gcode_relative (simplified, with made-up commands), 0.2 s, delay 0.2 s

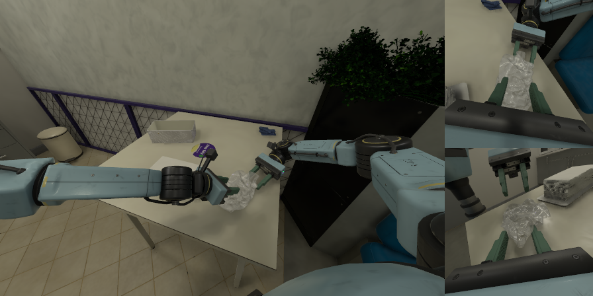R 390 -311 32, -22 93 -29, 97 23 0, 46. L 375 -200 87, 16 -77 -62, -98 -22 2, 45. Camera 100 -37 481, 72 -35 -60, -44 -90 0

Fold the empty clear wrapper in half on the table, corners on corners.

T1 G91 G1 X0.1 Y0.1 Z0.0
T2 G91 G1 X0.4 Y0.1 Z0.8 A-0.6 B-0.1 C0.0 S44.7
